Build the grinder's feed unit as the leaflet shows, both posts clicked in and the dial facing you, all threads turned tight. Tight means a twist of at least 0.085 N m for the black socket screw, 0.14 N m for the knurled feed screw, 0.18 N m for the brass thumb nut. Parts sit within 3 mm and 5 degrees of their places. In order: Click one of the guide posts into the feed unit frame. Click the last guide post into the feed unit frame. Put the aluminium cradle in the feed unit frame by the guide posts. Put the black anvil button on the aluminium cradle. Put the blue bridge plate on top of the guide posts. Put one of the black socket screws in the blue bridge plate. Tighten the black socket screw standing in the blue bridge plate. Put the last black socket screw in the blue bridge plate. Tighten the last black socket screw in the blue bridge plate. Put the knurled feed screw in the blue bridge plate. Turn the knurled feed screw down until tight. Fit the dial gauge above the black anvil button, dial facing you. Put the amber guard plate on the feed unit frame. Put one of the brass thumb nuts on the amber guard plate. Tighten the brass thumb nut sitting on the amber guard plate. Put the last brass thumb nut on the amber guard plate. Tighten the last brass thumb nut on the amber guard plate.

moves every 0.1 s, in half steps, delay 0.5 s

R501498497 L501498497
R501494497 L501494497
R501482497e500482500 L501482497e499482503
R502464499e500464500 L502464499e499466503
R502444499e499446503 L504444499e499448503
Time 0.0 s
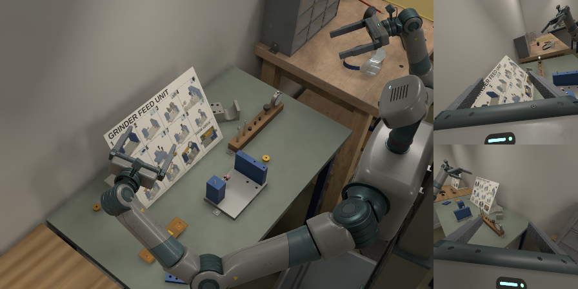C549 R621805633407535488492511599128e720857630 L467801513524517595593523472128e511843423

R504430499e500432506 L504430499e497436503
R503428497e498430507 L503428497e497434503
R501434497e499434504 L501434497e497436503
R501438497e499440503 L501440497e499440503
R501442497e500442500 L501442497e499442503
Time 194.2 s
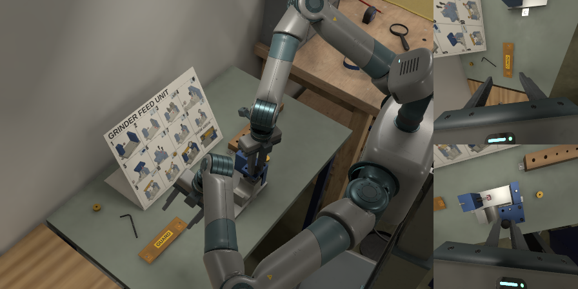C549 R548843517499600501587500550027e579729581 L487830463461592506581537455077e527781377

R502498499500354500500e487548523
R504500499500354500500
R502498499500356500500
R503498501500356500500
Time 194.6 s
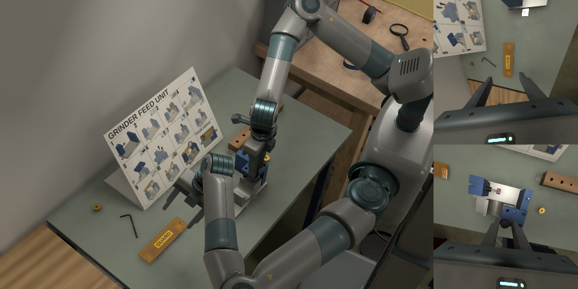C549 R548843517500600500547500589035e577735586 L487830463461592506581537455077e527781377

R503498501500356500500
R503500501500354500500e491542516
R504500501500354500500
R504498501500354500500
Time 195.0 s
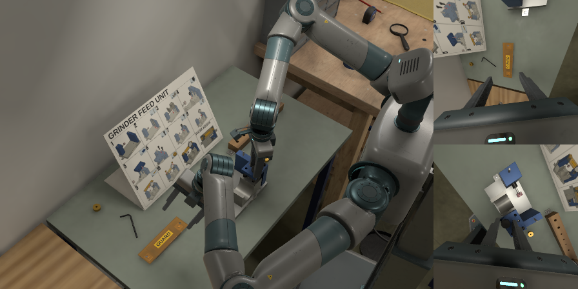C549 R548843517500600500461500592035e575744591 L487830463461592506581537455077e527781377

R504498501500356500500
R503498501500356500500e494532508
R503498501500356500500
R502498499500354500500
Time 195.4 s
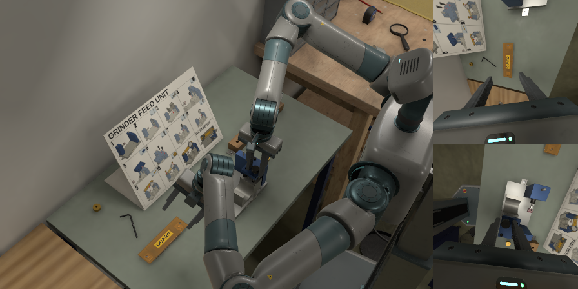C549 R548843517500600500412500547035e574749593 L487830463461592506581537455077e527781377

R502498499502354499500
R502500499502354499500
R503500501502354499500e494526502
R504500501500354500500
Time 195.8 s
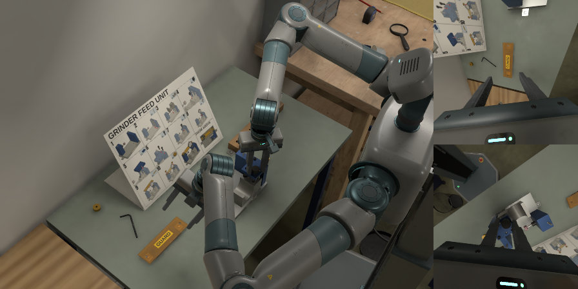C549 R548843517500600500407500462035e573755596 L487830463461592506581537455077e527781377

R503498501500356500500
R504498501500356500500
R503498501500362500500
R503498501500398500500
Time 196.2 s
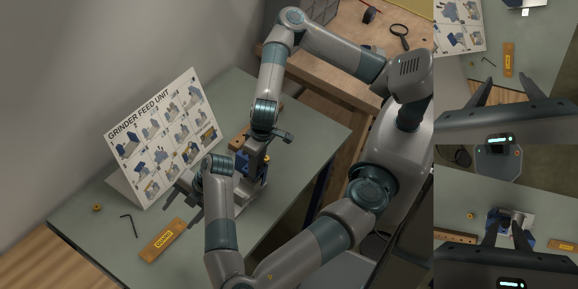C549 R548843517500600500461500408035e572760596 L487830463461592506581537455077e527781377

R503498501500440500500
R503498501
hold
hold
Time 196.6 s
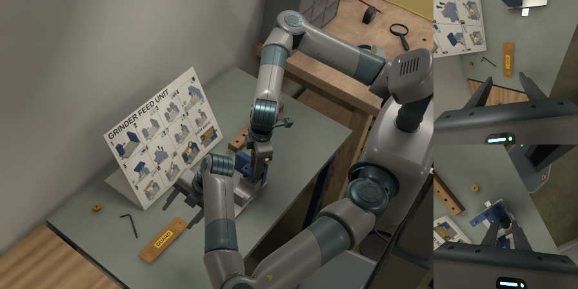C549 R548843517500600500537500407035e572764597 L487830463461592506581537455077e527781377

hold
R504498501500544500466e501486496
R503498501500588500500
R504498499500624500500
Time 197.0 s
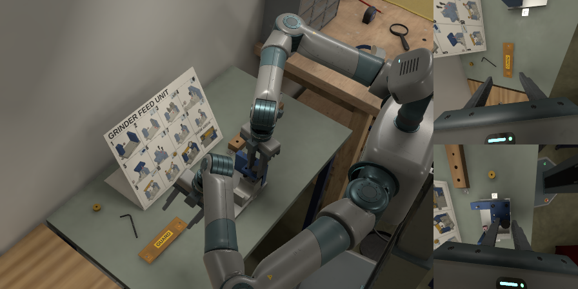C549 R548843517500600500567500426035e571766598 L487830463461592506581537455077e527781377

R504498499500638500500
R504498501500642500500
R504498501500644500500e502476493
R503498501501646502500
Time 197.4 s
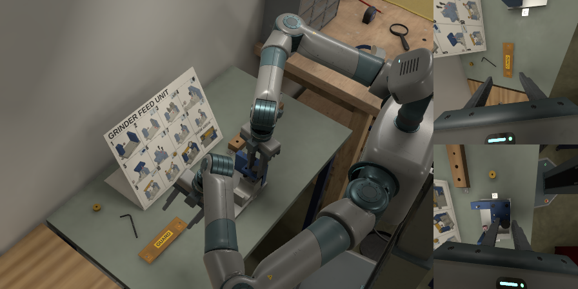C549 R548843517500600500565500424025e572766598 L487830463461592506581537455077e527781377

R503498501501646502500
R503498501501646502500
R503498501500646500500e503472489
R503498501501646502500
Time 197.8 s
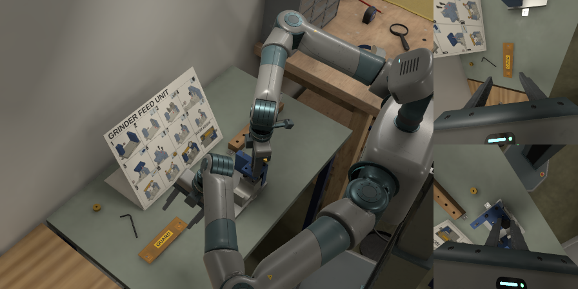C549 R548843517500600500492500400024e572761597 L487830463461592506581537455077e527781377

R504498501501646502500
R504498501501646502500e506464485
R504498501500646500500
R504498501500644500500
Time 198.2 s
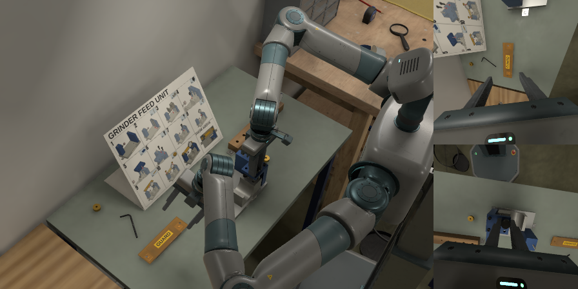C549 R548843517500600500431500428024e572758596 L487830463461592506581537455077e527781377

R504498501501644502500
R504498501501644502500e506462481
R504498501500646500500
R504498501500646500500
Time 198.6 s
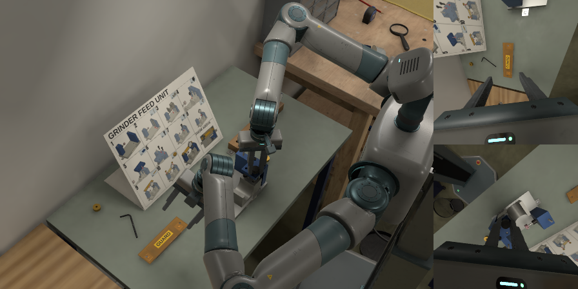C549 R548843517500600500400500498024e573753595 L487830463461592506581537455077e527781377

R504498501500646500500
R504498501501646502500e509454470
R504498501500646500500
R504498501500646500500
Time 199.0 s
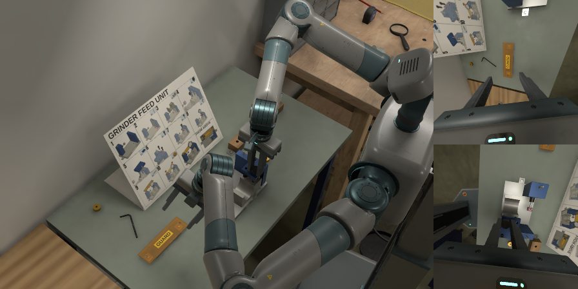C549 R548843517500600500434500576024e575746592 L487830463461592506581537455077e527781377

R504498501500644500500
R504498501502644499500e513448456
R504498501500630500500
R504498501500558500500
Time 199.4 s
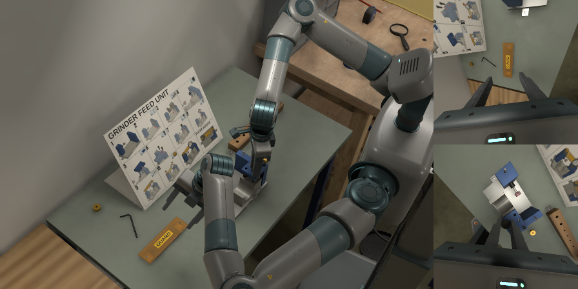C549 R547843517500600500507500600024e576739588 L487830463461592506581537455077e527781377

R504498501502474499511
R504498501502404499500
R504498501500370500500
R503498501500358500500
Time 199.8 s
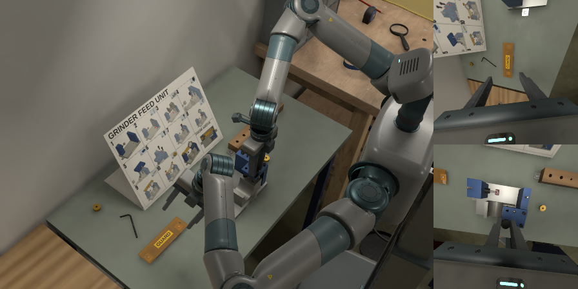C549 R548843517500600500575500566024e578731583 L487830463461592506581537455077e527781377

R503498501500356500500
R502498499500356500500
R502498499500356500500e487546523
R503498501500356500500
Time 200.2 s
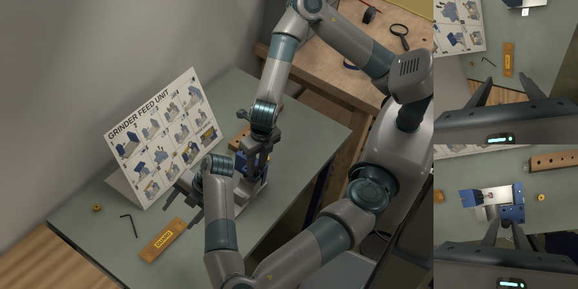C549 R548843517500600500576500565035e578732583 L487830463461592506581537455077e527781377

R503498501500356500500
R503500501500354500500
R503500501500354500500
R503500501500354500500e492540513
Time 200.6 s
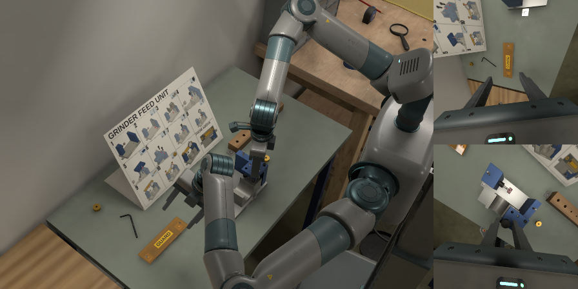C549 R548843517500600500499500600035e575742589 L487830463461592506581537455077e527781377

R504498501500356500500
R504498501500356500500
R504498501500354500500
R503498501499354498500e494532508
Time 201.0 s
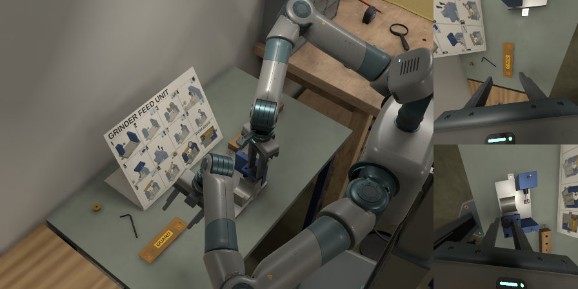C549 R548843517500600500429500571035e574748593 L487830463461592506581537455077e527781377

R503498501500354500500
R503498501500356500500
R502498499500356500500
R503498501502354499500
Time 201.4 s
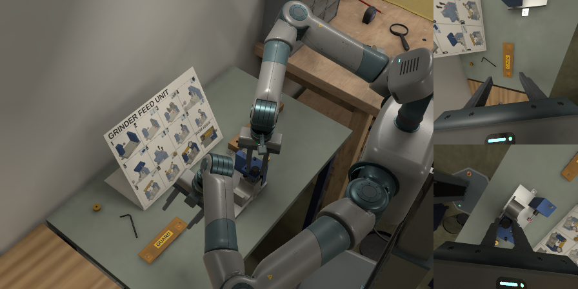C549 R548843517500600500400500510035e573752594 L487830463461592506581537455077e527781377

R503500501502354499500e494526502
R503500501500354500500
R504500501500354500500
R504498499500356500500
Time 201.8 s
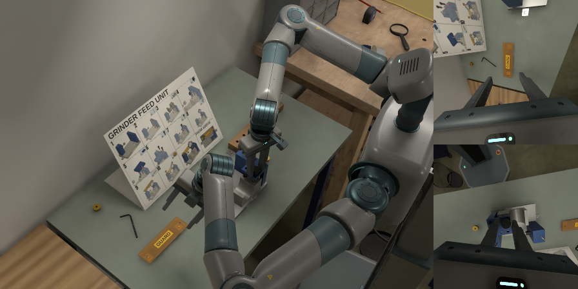C549 R548843517500600500429500430035e573758596 L487830463461592506581537455077e527781377

R503498501500362500500
R503498501500398500500
hold
hold
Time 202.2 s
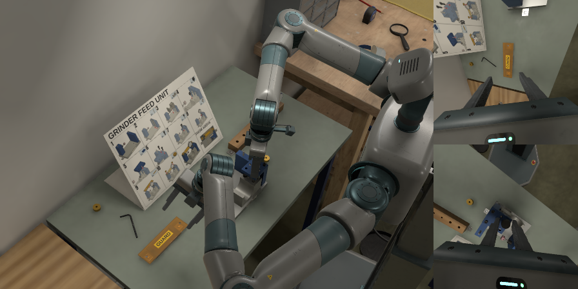C549 R548843517500600500490500401035e572761597 L487830463461592506581537455077e527781377

hold
hold
hold
R503498501500542500465e501486496
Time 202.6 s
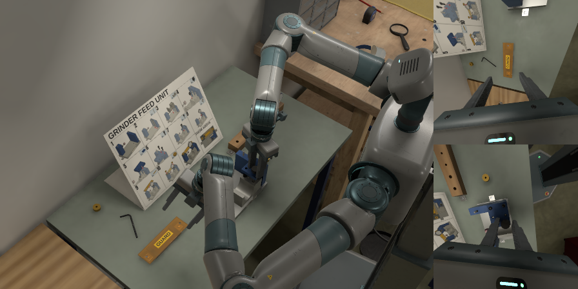C549 R548843517500600500563500422035e571766598 L487830463461592506581537455077e527781377

R503498501500586500500
R503498501501624502500
R504498499501640502500
R504498501501644502500
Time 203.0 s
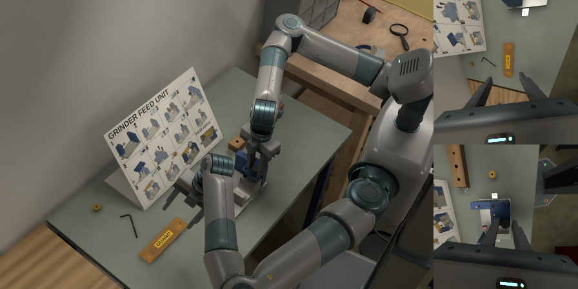C549 R548843517500600500567500426035e571766598 L487830463461592506581537455077e527781377

R503498501500640500500
R503498501500616500500e502478493
R503498501500588500500
R503498501500566500500
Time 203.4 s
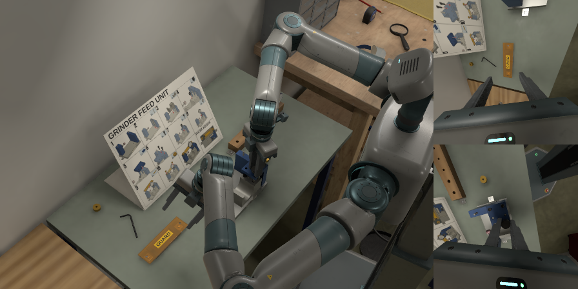C549 R548843517500600500530500405024e572763597 L487830463461592506581537455077e527781377

R503498501500554500500
R503498501500550500500
R503498501500552500500
R503498501500576500500
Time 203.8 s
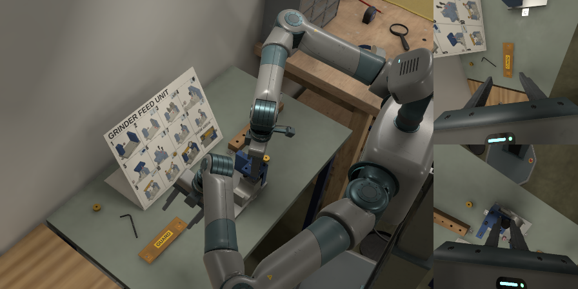C549 R548844517500600500461500408024e572760597 L487830463461592506581537455077e527781377

R503498501501600502500
R503498501501600502500
R504498501500582500500
R504498501500564500500e501484491
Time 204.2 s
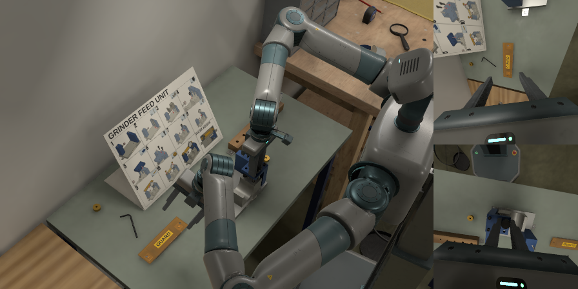C549 R548844517500600500435500424024e572758596 L487830463461592506581537455077e527781377

R504498501500552500500
R504498501500550500500
R504498501500552500500
R504498501500578500500
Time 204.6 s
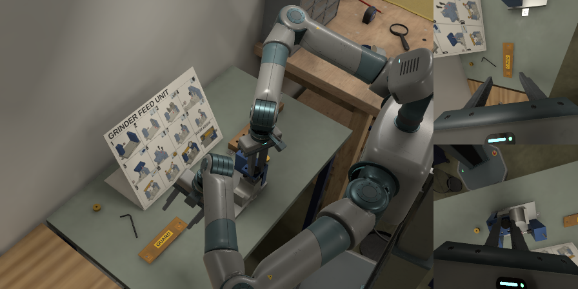C549 R548844517500600500407500463024e573756596 L487830463461592506581537455077e527781377

R504498501500600500500
R504498501500600500500
R504498501500582500500
R504498501500564500500
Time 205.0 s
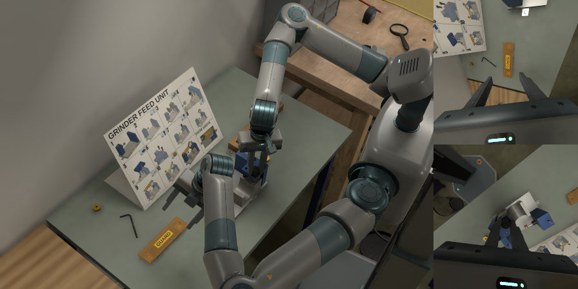C549 R548844517500600500401500489024e573754595 L487830463461592506581537455077e527781377

R504498501500552500500e501484491
R504498501500550500500
R504498501500552500500
R504498501500576500500
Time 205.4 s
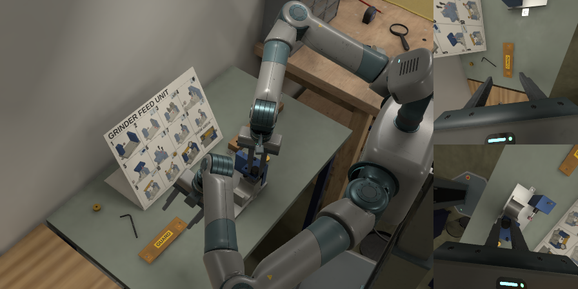C549 R548844517500600500408500539024e574751594 L487830463461592506581537455077e527781377

R504498501500604500500
R504498501500628500500
R504498501500640500500e506460475
R504498501500644500500
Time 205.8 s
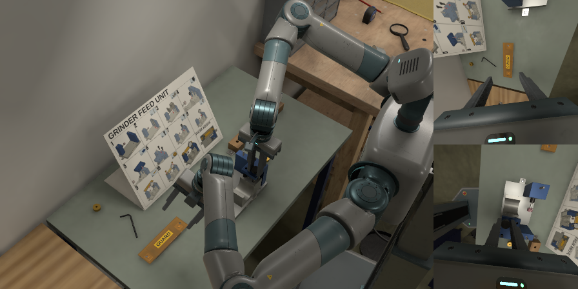C549 R548844517500600500424500565024e574748593 L487830463461592506581537455077e527781377

R504498501500646500500
R504498501500646500500
R504498501500646500500
R504498501500644500500e512450460
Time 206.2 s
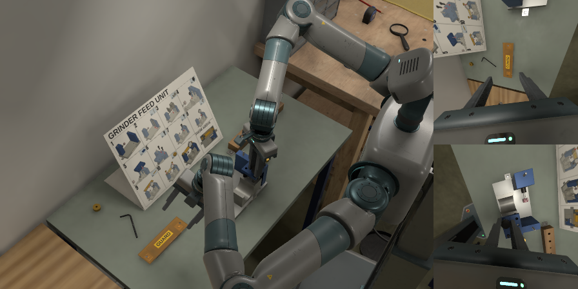C549 R547844517500600500469500595024e575744591 L487830463461592506581537455077e527781377

R504498501500630500500
R504498501500558500500
R504498501502474499510
R504498501500404500500
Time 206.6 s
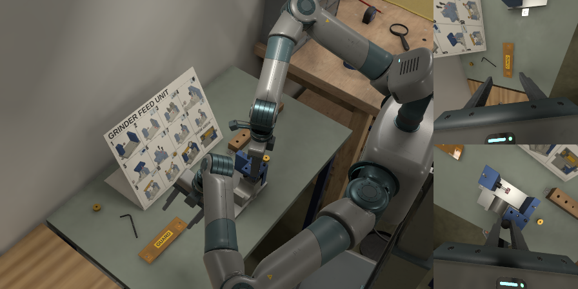C549 R547844517500600500536500593024e576738588 L487830463461592506581537455077e527781377

R504498501500370500500
R503498501500358500500
R503498501500356500500
R502498499500356500500
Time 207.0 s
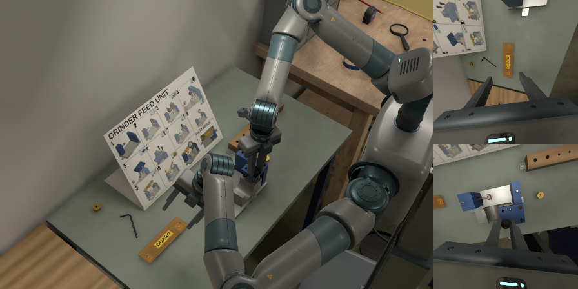C549 R548844517500600500587500550024e578731582 L487830463461592506581537455077e527781377

R502498499500356500500e489546523
R503500501500356500500
R503498501500354500500
R504498501500354500500
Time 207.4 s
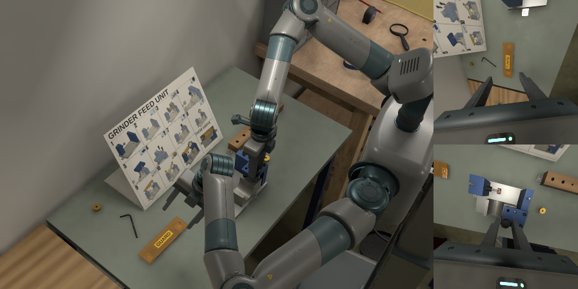C549 R548844517500600500537500593034e576739588 L487830463461592506581537455077e527781377

R503498501500354500500
R503500501500354500500e492540513
R503500501500356500500
R503498501500356500500
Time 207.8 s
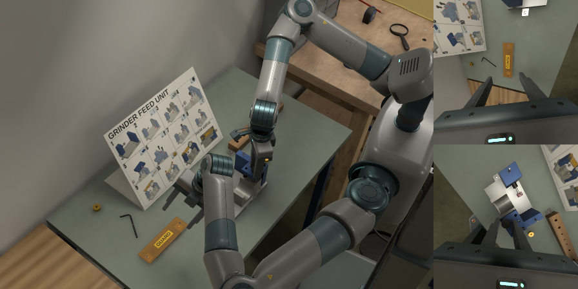C549 R548844517500600500471500596034e575744591 L487830463461592506581537455077e527781377

R504498501500356500500e494532508
R503498501500354500500
R503500501500354500500
R503498501500354500500
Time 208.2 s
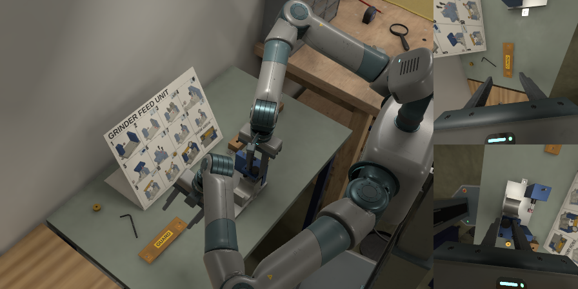C549 R548844517500600500407500538034e573752594 L487830463461592506581537455077e527781377

R504498499500354500500e495526504
R504498501502354499500
R504498499502354499500
R502498499502356499500
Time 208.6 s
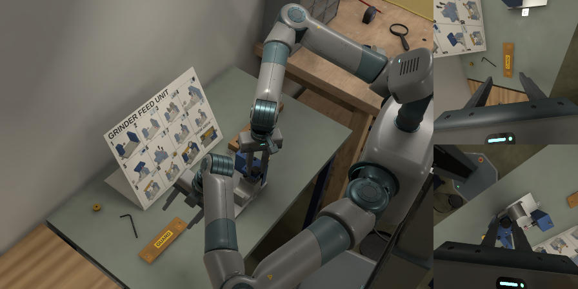C549 R548844517500600500408500462034e573757596 L487830463461592506581537455077e527781377

R503500501500356500500
R503500501500356500500
R503498503500362500500e497524503
R503498501500398500500
